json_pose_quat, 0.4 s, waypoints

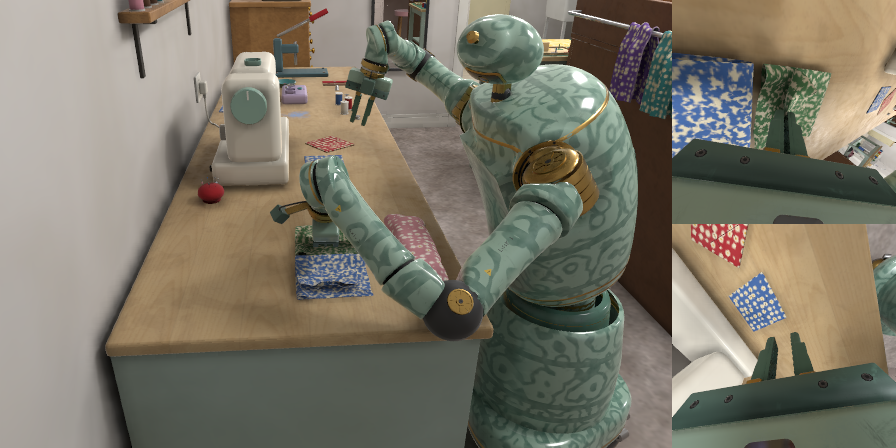R 465 -318 272, 26 -2 -97, -94 24 -26, 20. L 577 131 162, -3 -57 -82, -5 -82 57, 3. Base. Camera 622 1093 686, -6 -89 -46, -100 7 0
{"right": {"position": [0.465, -0.318, 0.272], "rotation": [0.098, -0.610, 0.782, -0.087], "gripper": 0.020}, "left": {"position": [0.577, 0.131, 0.162], "rotation": [0.299, 0.954, -0.026, -0.005], "gripper": 0.003}, "base": [0.000, 0.000, 0.000]}

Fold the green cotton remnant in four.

{"left": {"position": [0.576, 0.131, 0.161], "rotation": [0.303, 0.953, -0.026, -0.006], "gripper": 0.004}}
